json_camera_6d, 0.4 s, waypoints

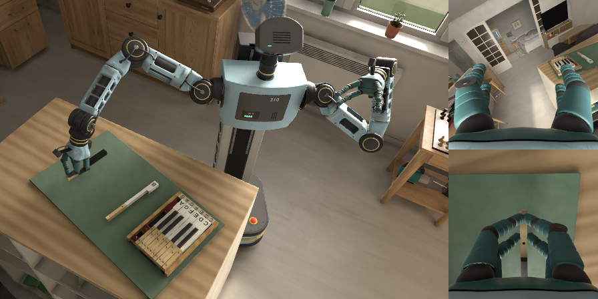R -545 79 1307, -34 79 51, -76 -55 34, 0, tips 19 -5 130, 19 6 130, -19 12 130, -19 -11 130. L 437 -158 1176, -61 61 -50, -75 -23 63, 112, tips 19 66 131, 19 -66 131, -19 -66 131, -19 66 131. Base. Camera 1184, 12 -64 -76
{"right": {"position": [-0.545, 0.079, 1.307], "rotation": [-0.547, 0.277, -0.790, -0.765, -0.549, 0.337], "gripper": 0.000, "thumb": [0.019, -0.005, 0.130], "index": [0.019, 0.006, 0.130], "middle": [-0.019, 0.012, 0.130], "ring": [-0.019, -0.011, 0.130]}, "left": {"position": [0.437, -0.158, 1.176], "rotation": [-0.270, -0.757, -0.595, -0.745, -0.227, 0.627], "gripper": 0.112, "thumb": [0.019, 0.066, 0.131], "index": [0.019, -0.066, 0.131], "middle": [-0.019, -0.066, 0.131], "ring": [-0.019, 0.066, 0.131]}, "base": [0.000, 0.000, 0.000]}

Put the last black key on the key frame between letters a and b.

{"right": {"position": [-0.468, 0.109, 1.249], "rotation": [-0.546, 0.283, -0.788, -0.764, -0.554, 0.331], "gripper": 0.000, "thumb": [0.019, 0.015, 0.118], "index": [0.019, -0.024, 0.109], "middle": [-0.019, -0.019, 0.111], "ring": [-0.019, 0.020, 0.111]}, "left": {"position": [0.438, -0.158, 1.176], "rotation": [-0.269, -0.757, -0.595, -0.745, -0.227, 0.627], "gripper": 0.112, "thumb": [0.019, 0.066, 0.131], "index": [0.019, -0.066, 0.131], "middle": [-0.019, -0.066, 0.131], "ring": [-0.019, 0.066, 0.131]}, "base": [0.000, 0.000, 0.000]}
